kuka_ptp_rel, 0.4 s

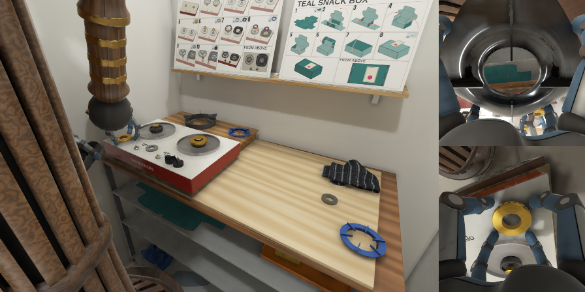R joints -70 15 40 88 -10 -100 32, 512 101 915, 0 0 -100, 100 -3 0, 93, tips 0 -57 178, 56 0 179, 0 56 179, -56 0 179. L joints -5 -49 -6 138 0 -80 -71, 220 167 944, 14 -10 -98, -17 98 -13, 195, tips 0 126 167, 127 0 167, 0 -127 167, -127 0 167. Torso joints 616. Base. Camera -374 -473 1362, 88 11 -47, 12 -99 -1

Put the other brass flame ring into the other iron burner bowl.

R: GRIP(78.9)
R: SET_thumb({thumb_x 0.0, thumb_y 7.6, thumb_z 0.9})
R: SET_index({index_x -6.9, index_y 0.0, index_z 0.0})
R: SET_middle({middle_x 0.0, middle_y -6.4, middle_z 0.0})
R: SET_ring({ring_x 5.7, ring_y 0.3, ring_z -0.1})
